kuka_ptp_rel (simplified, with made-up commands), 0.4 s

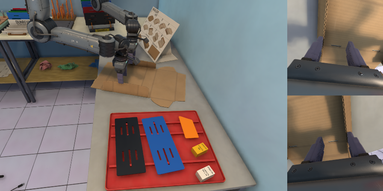R joints -15 4 -5 100 -50 -82 -124, 306 -163 77, 0 6 -100, 0 -100 -6, 59. L joints -6 6 -27 94 -43 -81 -108, 306 46 77, 0 -8 -100, 1 -100 8, 59. Torso joints 619. Base. Camera 555 -938 657, -12 74 -66, 98 20 5

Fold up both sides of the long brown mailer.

R: PTP_REL {A1 2.29, A2 3.81, A3 -8.10, A4 -3.86, A5 5.85, A6 3.80, A7 2.50}
R: GRIP(60.0)
L: PTP_REL {A1 3.94, A2 0.72, A3 -6.90, A4 -5.46, A5 4.80, A6 3.61, A7 1.71}
L: GRIP(60.0)
